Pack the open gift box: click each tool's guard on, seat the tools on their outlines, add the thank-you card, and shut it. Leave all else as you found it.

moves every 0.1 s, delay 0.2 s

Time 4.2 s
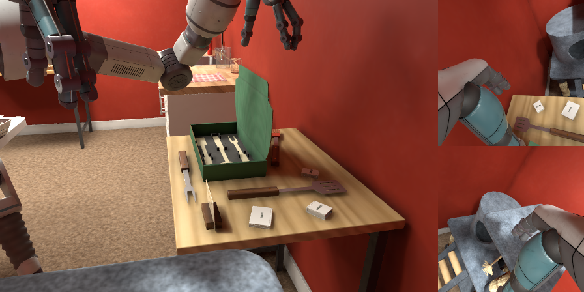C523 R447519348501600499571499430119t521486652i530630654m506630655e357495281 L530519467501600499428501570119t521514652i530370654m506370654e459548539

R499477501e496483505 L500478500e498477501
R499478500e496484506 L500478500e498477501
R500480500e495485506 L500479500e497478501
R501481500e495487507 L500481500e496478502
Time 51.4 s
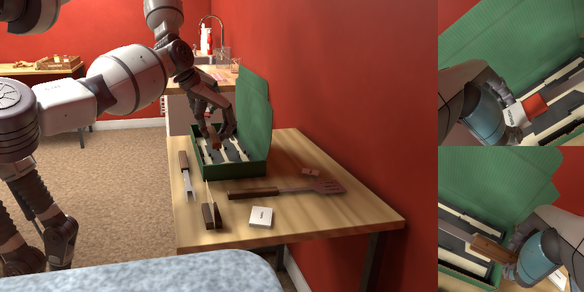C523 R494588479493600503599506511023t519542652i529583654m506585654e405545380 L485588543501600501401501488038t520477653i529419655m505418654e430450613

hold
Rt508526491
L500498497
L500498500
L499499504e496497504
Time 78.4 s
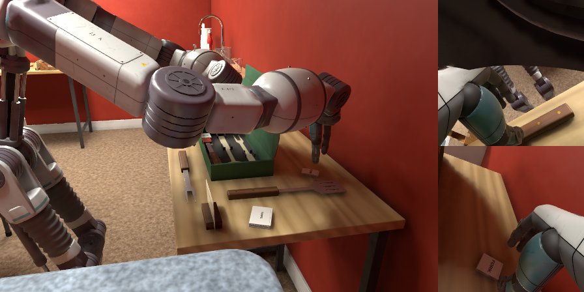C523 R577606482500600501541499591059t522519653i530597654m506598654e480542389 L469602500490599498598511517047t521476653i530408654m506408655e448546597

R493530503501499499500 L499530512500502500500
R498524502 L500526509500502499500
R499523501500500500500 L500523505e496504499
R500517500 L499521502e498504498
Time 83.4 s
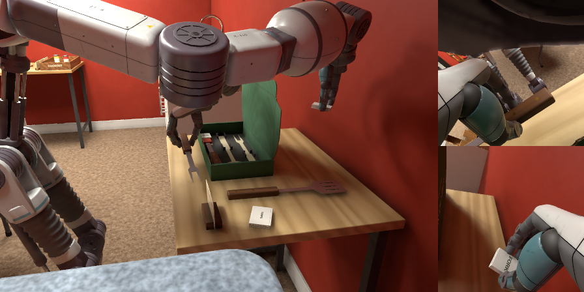C523 R577559482487599499541506591032t521525653i530577654m506576655e490519390 L468605505490599499599510513022t522468653i530425654m505426655e446546600

R501456497500499505500e508476510 L481489493500496500500
R500477492501499505500 L459476485500492500500
R499499484502499505500 L450468477500488500500
R499509476503499505500 L456466472500485500500e493501508
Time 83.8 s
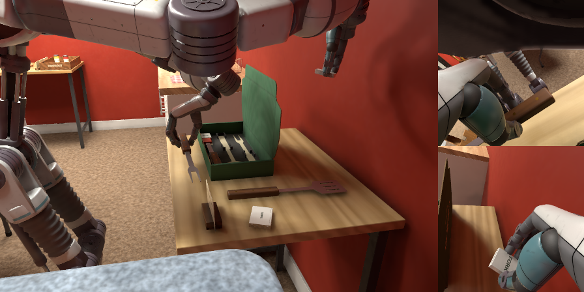C523 R578538481480598499539509591032t522525653i530577654m506576655e493509394 L464602504490599499598510517022t522468653i530425654m505426655e444546603

R499521469504499506500m500488494 L467467466499483501500e499500501
R499531463505499506500 L475469462499482501500
R498539459505499507500 L484472458499481501500
R496543456505499507500 L492474457499479501500
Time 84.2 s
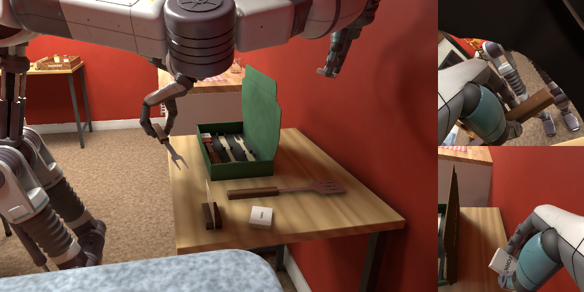C523 R576543471472596503537508592032t522525653i530577654m506576654e490514388 L447589492491600497592509537022t522468653i530425654m505426655e443546603

R494548454504499507500 L501477457499478501500
R492551454504499507500e486521483 L508480457499478500500
R491552455505499507500e487520485 L516485458499478500500
R490551456505499507500e488519489 L523489460499479500500
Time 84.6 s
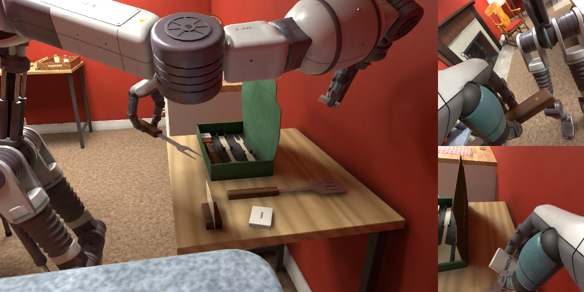C523 R574561453464593509535505593032t522525653i530577654m505576654e484523381 L444578474492600494578510562022t522468653i530425654m505426655e448548596

R487550459504499507500e489520492 L530494465499479500500
R485546464503499507500e490518494 L537498469499480500500
R482542470503498507500t502536490m501489495e490517495 L543504475498481499500
R481536477503498506500e490516494 L549509482499483499500
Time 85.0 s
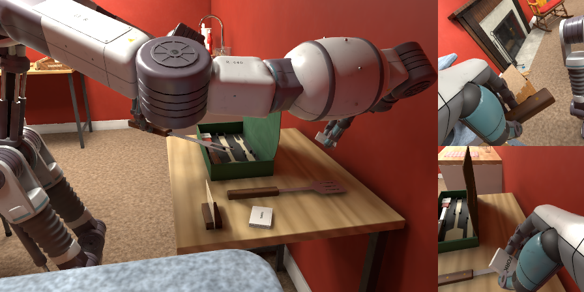C523 R568581436455588515534501594032t522525653i530577654m505576654e479531376 L454574459494600493556510582022t522468653i530425654m505426655e453548588

R479525485503499505500e488514489 L556516491499485499500
R477517493502500504500e485512486 L559521498499487499500
R483509498501500503500e489507489 L543517501499491499500
R492503501 L519508501
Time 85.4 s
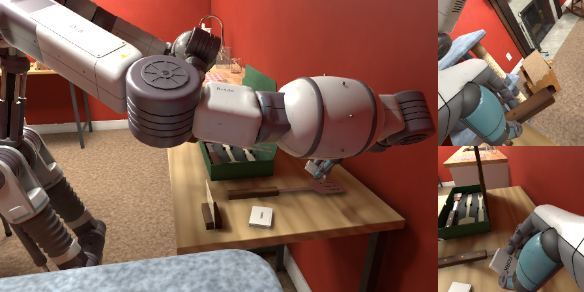C523 R559594427448583519532499595032t521525653i530577654m506576654e474538372 L474579452495599491536510593022t522468653i530425654m505426655e454549584

hold
L501500501
hold
hold
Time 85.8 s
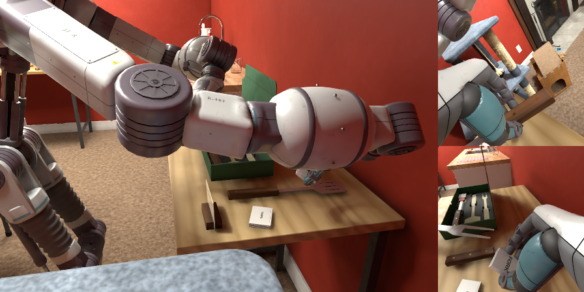C523 R556595427446582519532499595032t521525653i530577654m506576654e473538371 L482582452496599490531511594022t522468653i530425654m505426655e454549584

R500501499
hold
L500500500
hold
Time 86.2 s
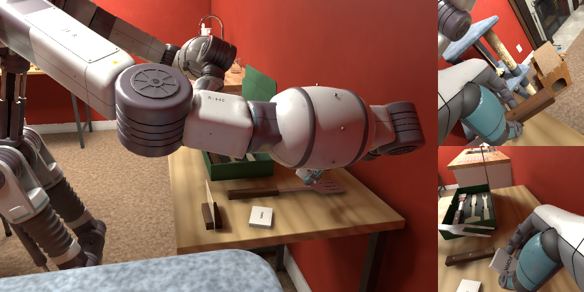C523 R556595427446582519532499595032t521525653i530577654m506576654e473538371 L482582452497599490531511594022t522468653i530425654m505426655e454550584

hold
R499498507500497500500
R498495514500495500500
R497492519500494501500 L501500500
R497492518500494501500
R498491516500495501500 L500500500
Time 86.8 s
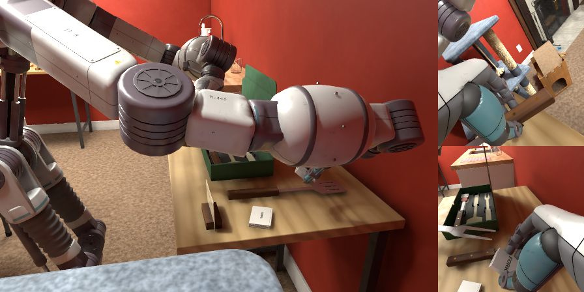C523 R556594431445582517528499596032t521525653i530577654m506576654e475538374 L482582452497599490531511594022t522468653i530425654m505426655e454550584

R498489512500496501500
R498487508
R499488503500499500500
R500492500
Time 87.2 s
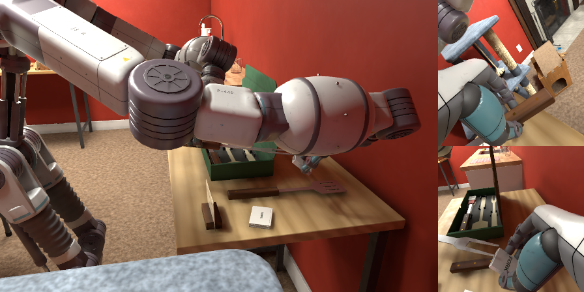C523 R555590437443581513521500598032t521525653i530577654m506576654e477537377 L482582452497599490531511594022t522468653i530425654m505426655e454550584

hold
hold
hold
hold
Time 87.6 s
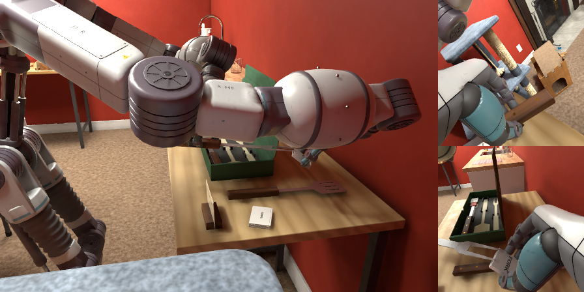C523 R555587437443581513521500598032t521525653i530577654m506576654e477536376 L482582452497599490531511594022t522468653i530425654m505426654e454550584

R500499500
R500498500
hold
R500499500
Rt504535490
hold
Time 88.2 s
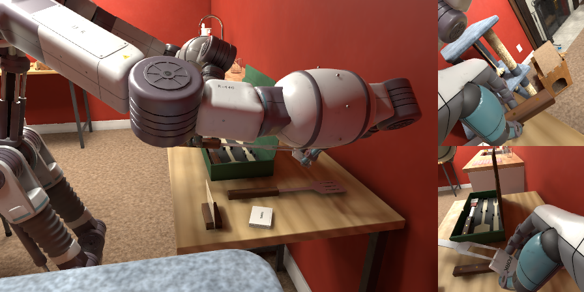C523 R555587437443581513521500598032t521525653i530577654m506576654e477536376 L482582452497599490531511594022t522468653i530425654m505426654e454550584

hold
R502498501
R504497501499500498500
R506496501
R505497500499499498500
R503496500
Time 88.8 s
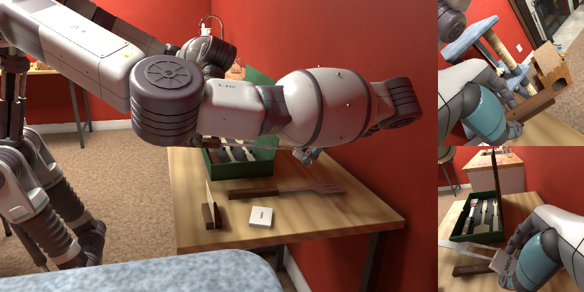C523 R556586437444582512521500598032t521525653i530577654m506576654e477535377 L482582452497599490531511594022t522468653i530425654m505426654e454550584

R501496500
hold
hold
hold
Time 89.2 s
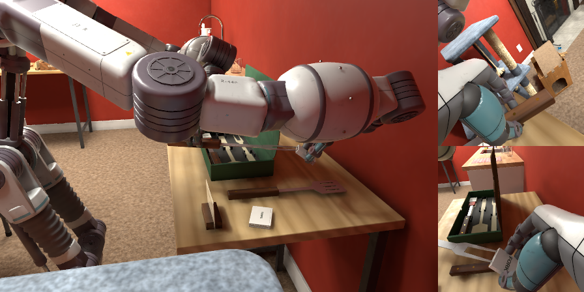C523 R557585437445583511520500598032t521525653i530577654m506576654e478534377 L482582452497599490531511594022t522468653i530425654m505426654e454550584

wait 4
R498501501
R497500502500499498500
R496497502498499488500
R495492502496499477500e478495460 Lt501468489i499520492m502512495
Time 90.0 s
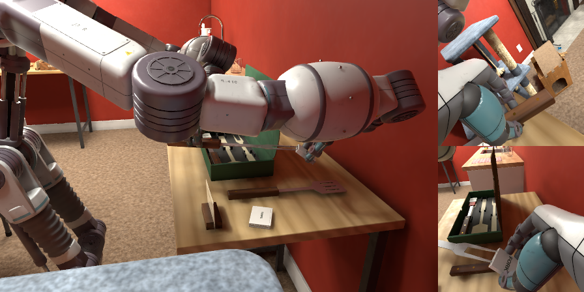C523 R557585437445583511520500598032t521525653i530577654m506576654e478535377 L482582452497599490531511594022t522468653i530425654m505426654e454550584

R492489501494499471500
R489489502494499471500
R486493503495499472500
R485495504496500475500
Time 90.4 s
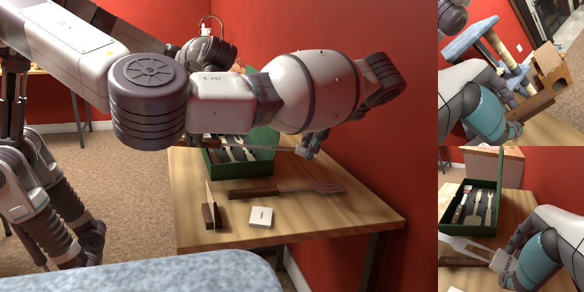C523 R556582438473596503518502598032t521525653i530577654m506576654e467533360 L482582452497599490531511594022t522468653i530425654m507426654e454550584

R483497504498500485500
R481498504
R482500504
R484501504
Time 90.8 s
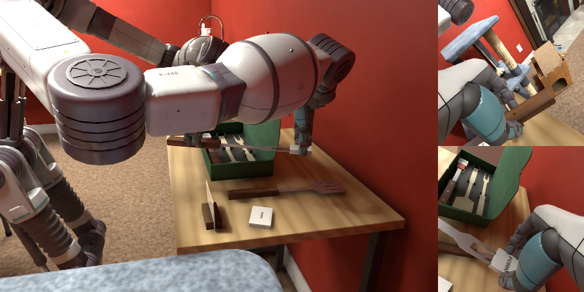C523 R550581439502600497518502598032t521525653i530577654m506576654e458532349 L482582452497599490531511594022t522468653i530425654m507426654e454550584

R486500504500500500500
R488500503
R489500502
R490501502e497496495
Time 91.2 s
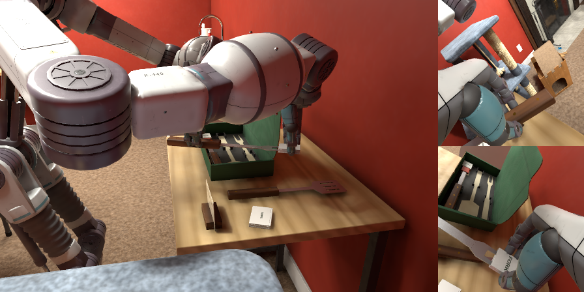C523 R544581441502600497518503598032t521525653i530577654m506576654e455531346 L482582452497599490531511594022t522468653i531425654m507426654e454550584

R492501502
hold
Rt507535491m501487495 Lm499511495
hold
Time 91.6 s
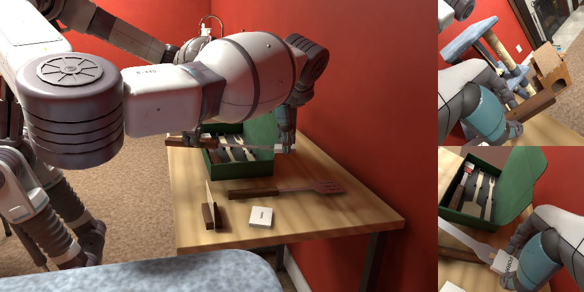C523 R542581441503600497519502598032t519525653i529577654m506577654e454530345 L481583452497599490531511594021t523468653i531425654m507426654e454550584

R497501501
R500501501
R503501500
R506500499
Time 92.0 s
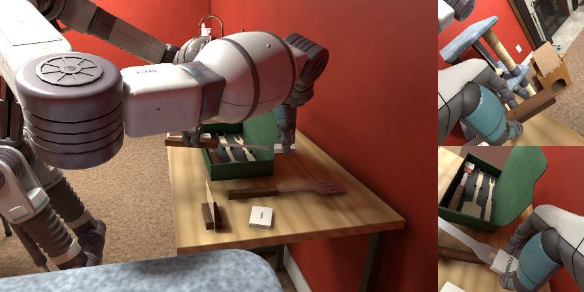C523 R542581441503600497519502598032t519525653i529577654m506577654e454530345 L481583452497599490531511594021t523467653i531425654m506426654e454550584

R507500499
hold
hold
hold
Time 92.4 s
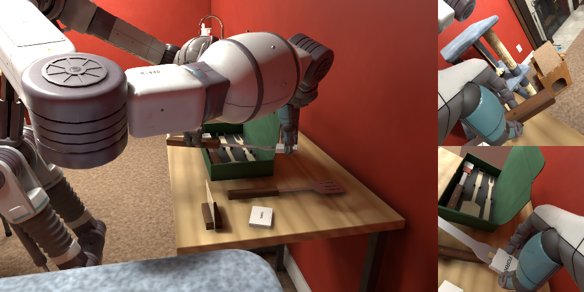C523 R544581441502600497518502598032t522525653i530577654m506576654e455531346 L482582452497599490531511594021t522468653i530425654m505426654e454550584

Rt503527494i500485495m500491496
R499500500t501509499i500495499m500497499
Rt500499500i500501500m500501500
R499500500
Ri500501500m500501500
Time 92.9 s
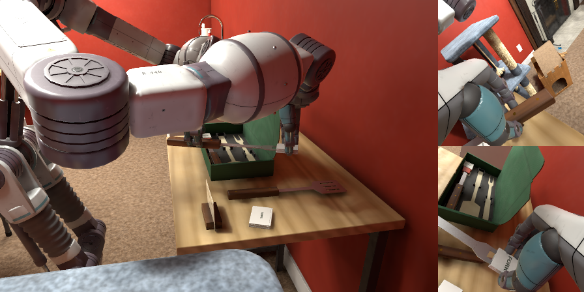C523 R544581441502600497518502598034t522523654i530578655m506577654e455531346 L482582452497599490531511594021t522468653i530425654m505426654e454550584

R500499500t500500499i500501500m500501500
R500492501t500498500i500503500m500503500
R501484501t500496500i500509500m500509500
R509478499t500495500i500513500m500514500
R517477497t500497500i500511500m500512500
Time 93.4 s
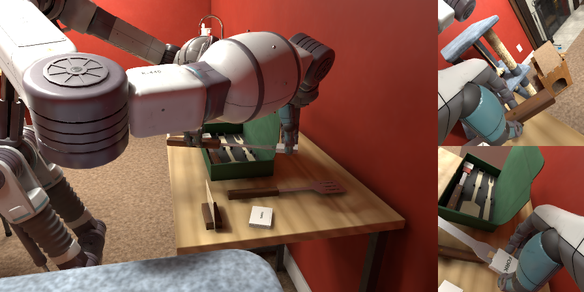C523 R544579441502600497518502598039t522521653i530581655m506580654e456530346 L482582452497599490531511594022t522467653i530425654m505426655e454550584

R525477495t500501500
R527477495t500503500 L497498500500499500500
R516482498t500504500 L480489499499493500500
R502487501500499500500 L462481499497486500500
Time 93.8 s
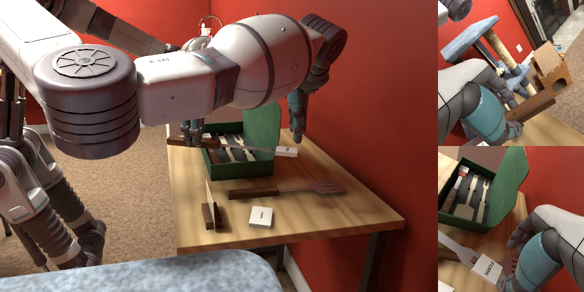C523 R551569439502600497518502598055t522518653i530593655m506593654e461527350 L482582452497599490531511594022t522467653i530425654m505426655e454550584

R491492504 L457479504496480500500t502468490m501513494
R487493506 L463482511495476500500
R485498508500499500500 L474489518494474500500
R483503509 L484495523494472499500
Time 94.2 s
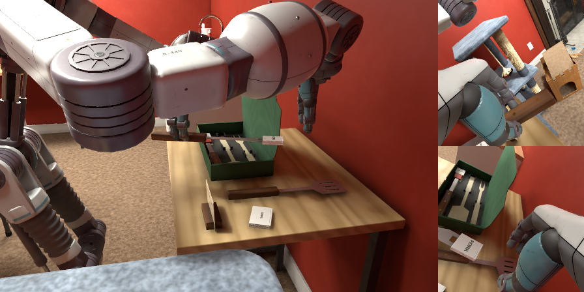C523 R552564440501600498517502598052t522522653i530593655m506593654e461526350 L469575453499599486510514598022t522468653i530425654m505426655e446552594

R481506510501498501500e493499493 L493501528494469498500
R479506511 L500504531494468497500
R476506511 L507509535494467496500
R475509512500499500500 L514513537494466496500
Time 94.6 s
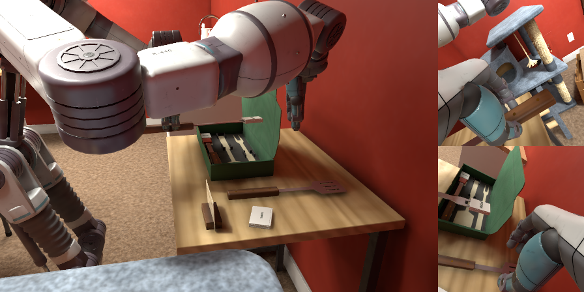C523 R545566444501600498515501599052t522522653i530593655m506593654e459526348 L464574462508597478469523592022t522468653i530425654m506426655e427561607

R476511512501498500500 L521517539495465495500
R476511512501498501500 L528520539496465494500
R477512511 L535523539498465493500
R478511511501498501500 L541525538499466493500
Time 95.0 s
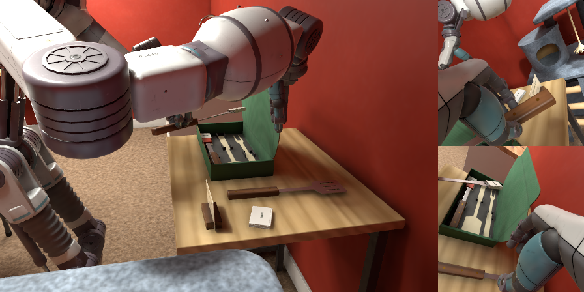C523 R535569449501600499514501599052t522522653i530593655m506593654e455528345 L471578478524594477432533565022t522468653i530425654m506426655e402573611

R479511510 L546528537499467493500e471532473
R482509509 L551529535500469493500e481530468
R484509508500499501500 L557530531501471493500e493528462
R487507507 L561531528502474494500e504525459
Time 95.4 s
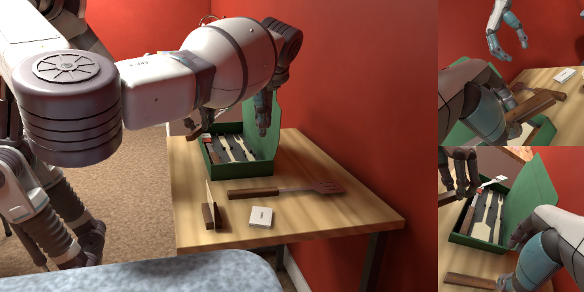C523 R526574454501600500512500599052t522522653i530593655m506593654e453530344 L489588493540591489413542526022t522468653i530426654m506426654e390586602

R492506505501499500500 L565532523502477495500e514520458
R495504503501499500500 L563530519502481496500e521516460
L542518510502488497500e517508473
R498502500 L516510504
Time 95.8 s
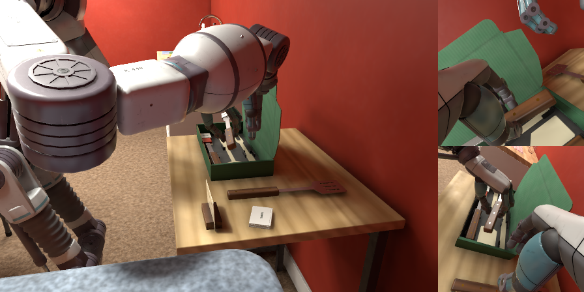C523 R521576457501600500510500599052t522522653i530593655m506593654e452531343 L515600505548588504412548496022t522468653i530426654m506426654e394594587

hold
L499501500
L500501499500500500500
hold
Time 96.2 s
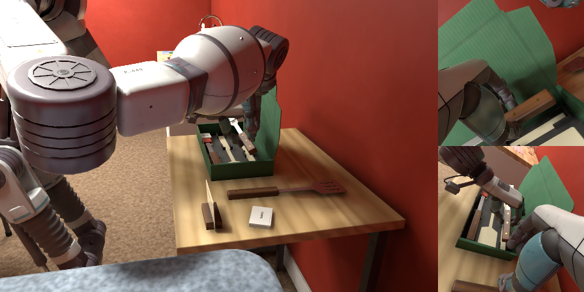C523 R521576457500600501510499599052t522522653i530593655m506593654e451531343 L522603507549587509414550490022t522468653i530426654m506426654e396594584

R502500499
hold
hold
hold
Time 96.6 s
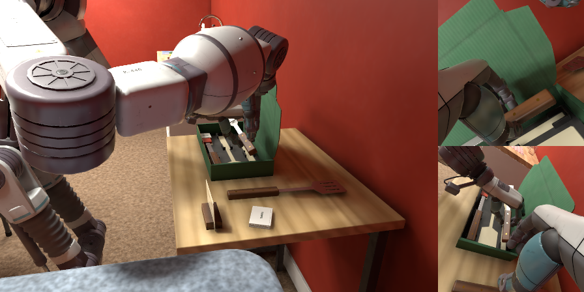C523 R521577456500600501510499599052t522522653i530593655m506593654e452531343 L522604506549587509414550490022t522468653i530426654m506426654e396594584

hold
hold
L508510500504499500500
L516520501508498500500
L515523501507499500500
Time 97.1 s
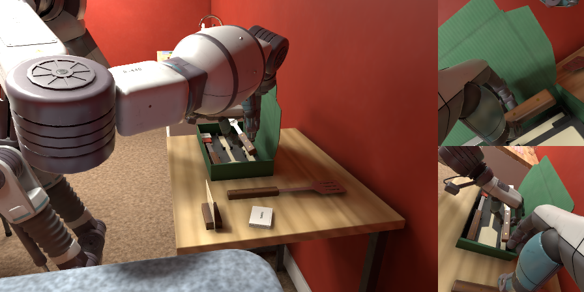C523 R521576456500600501510499599052t522522653i530593655m506593654e452531343 L522604506549587509414550490022t522468653i530426654m506426654e396595583

L510519501
R500500500 L504514500501500500500
L501510500e501500499
L500507497
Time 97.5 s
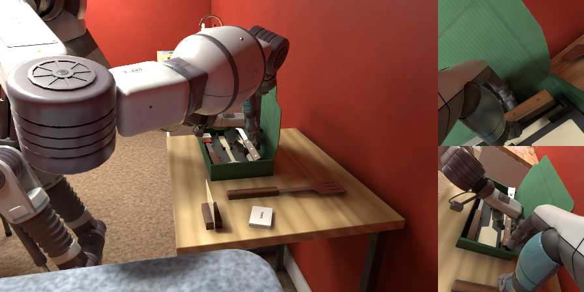C523 R521577456500600501510499599052t522522653i530593655m506593654e452531343 L528613507549586516414550493022t522468653i530426654m506426654e398596579

L501505495
L500505496497500500500
L499505500495500499500
L498505503494500499500
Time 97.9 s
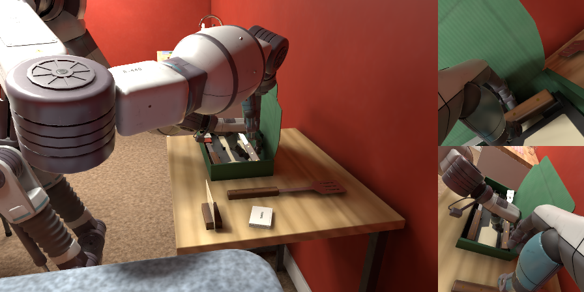C523 R521577456500600501510499599052t522522653i530593655m506593654e452531343 L528615505549586517414550493022t522468653i530426654m506426654e398596578

L499505503494500500500
L501504502495500504500
L502504501496500509500
L503504501497500513500
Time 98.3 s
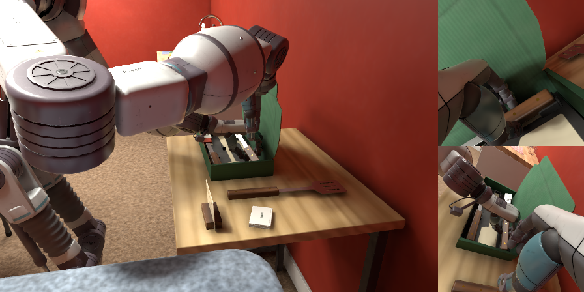C523 R521576456500600501510499599052t522522653i530593655m506593654e451531343 L528617506549587509414550488021t522467653i530425654m506426655e396596580

L503504501498500513500e518494500
L502505501499500509500e513496501
L501505500t504468489e506498500
L500505500e502500499
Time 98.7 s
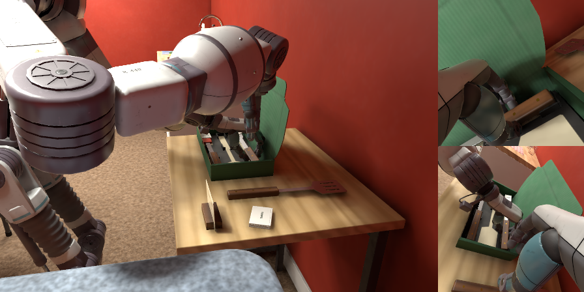C523 R521577456500600501510499599052t522522653i530593655m506593654e451531343 L528618506536593506408536487022t521468653i530425654m506426655e401594580

Le501500500
hold
hold
L500504501t503476494i499515495m501511496
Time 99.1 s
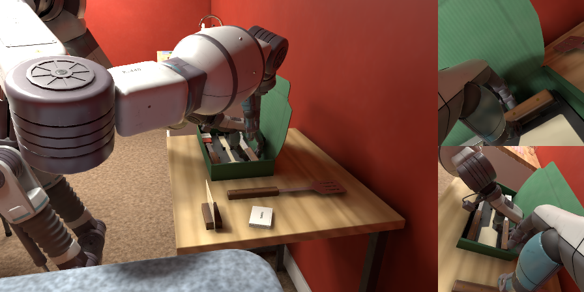C523 R521577456500600501510499599052t522522653i530593655m506593654e452531343 L528618506535594506407535487021t521467653i531425654m506425655e401594580

L499502500500500501500t501492499i499505499m500504499
L498498500501500497500t500501500i500499500m500500499
L496494499502500493500m500500499
L494488499502500490500t500501499m500499499
L492483498502500490500i500499500
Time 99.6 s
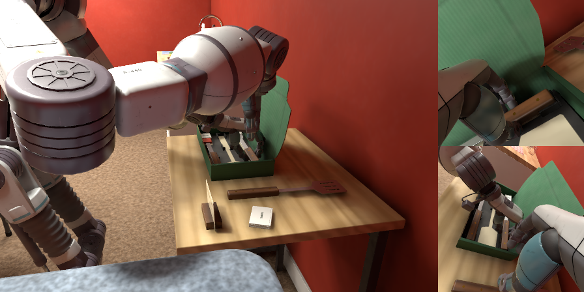C523 R521577456500600501510499599052t522522653i530593655m506593654e452531343 L528617506537592506408538487025t521469654i530423655m505424655e399595580

L488476498502500492500t500502500i500497500m500497500e491500505
L483470497501500495500t500504500i500492500m500491500e494498507
L481464498t500502500
L480465497t500499500
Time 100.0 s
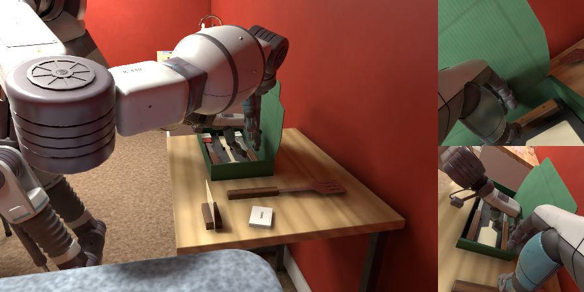C523 R521576456500600501510499599052t522522653i530593655m506593654e451531343 L524608505549587509414550488028t521470653i530421654m505422655e395595582

L487476498i499498500
hold
Lt500499500
L501501500
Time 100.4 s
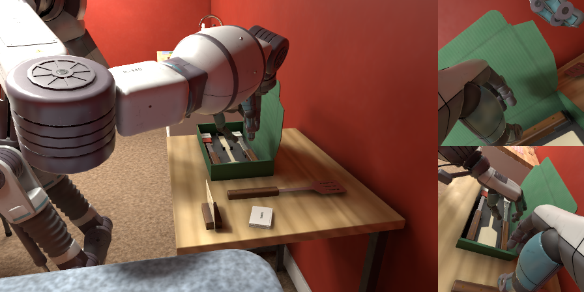C523 R521576456500600501510499599052t522522653i530593655m506593654e452531343 L517597505550586508415550488035t521471653i530415654m505415655e395595583

hold
B495495500
B486487499
B477479498
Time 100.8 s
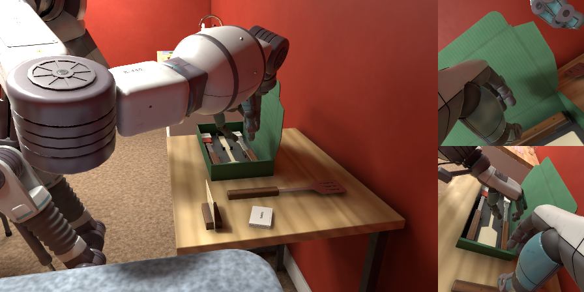C523 R521577456500600501510499599052t522522653i530593655m506593654e451531343 L518597505550586508414550488035t522470653i530415654m505415655e394595582

L497497496501500499500 B471473497
L497497496 B468470497
B468470497
B473475498
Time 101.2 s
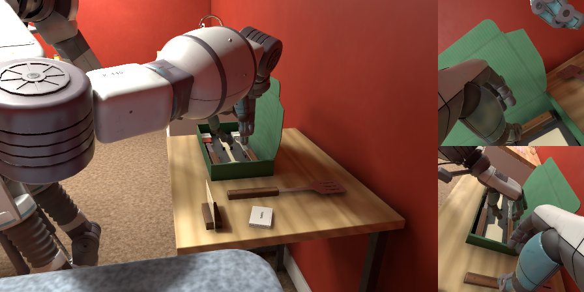C523 R513576445500600500511500599052t522522653i530594655m506593654e441531330 L510597493550586508415551489035t522470653i530415654m505415655e386595570

B482483499
B492493499
hold
hold
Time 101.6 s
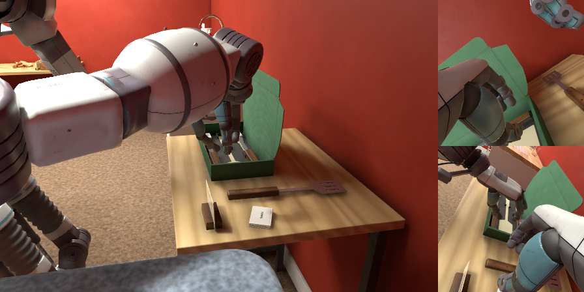C523 R504576432501600501511499599052t522522653i530594655m506593654e433531321 L501596481550586509415551489035t522470653i530415654m505415655e379595560

hold
hold
hold
hold
